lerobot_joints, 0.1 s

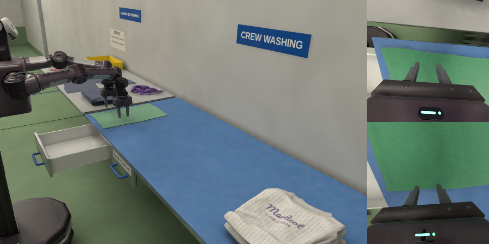R joints 96 -6 -130 31 -72 37 41, 655 -92 879, 0 0 -100, 100 -2 0, 45. L joints 96 0 -126 33 -74 33 34, 658 134 878, 0 0 -100, 100 -2 0, 45. Torso joints 687. Base. Camera -88 -1836 1629, 52 76 -39, 83 -56 2
{"right_j1.pos": 96.1, "right_j2.pos": -5.5, "right_j3.pos": -129.7, "right_j4.pos": 30.7, "right_j5.pos": -72.1, "right_j6.pos": 37.3, "right_j7.pos": 41.4, "right_grip.pos": 41, "left_j1.pos": 96.1, "left_j2.pos": 0.2, "left_j3.pos": -126.3, "left_j4.pos": 32.7, "left_j5.pos": -74.0, "left_j6.pos": 33.3, "left_j7.pos": 34.2, "left_grip.pos": 41, "t1.pos": 686.7, "forward.pos": 0.0, "left.pos": 0.0, "turn_left.pos": 0.0}

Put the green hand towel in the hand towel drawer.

{"right_j1.pos": 96.0, "right_j2.pos": -5.6, "right_j3.pos": -129.4, "right_j4.pos": 30.1, "right_j5.pos": -72.6, "right_j6.pos": 37.1, "right_j7.pos": 40.8, "right_grip.pos": 41, "left_j1.pos": 96.0, "left_j2.pos": -0.2, "left_j3.pos": -126.6, "left_j4.pos": 31.9, "left_j5.pos": -74.2, "left_j6.pos": 33.8, "left_j7.pos": 33.7, "left_grip.pos": 41, "t1.pos": 677.7, "forward.pos": -0.1, "left.pos": -0.1, "turn_left.pos": 0.0}
